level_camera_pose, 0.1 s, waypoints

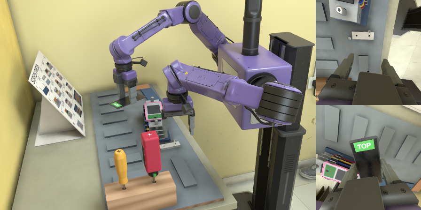R -157 528 1139, 0 100 0, -67 0 74, 65. L 36 557 906, 0 100 0, 100 0 9, 77. Base. Camera 662, -3 45 89, 100 6 0
R461632535500600500433500574065 L509639476500600500600500509077 B500500500

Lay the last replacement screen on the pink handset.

R476632529500600500405500531062
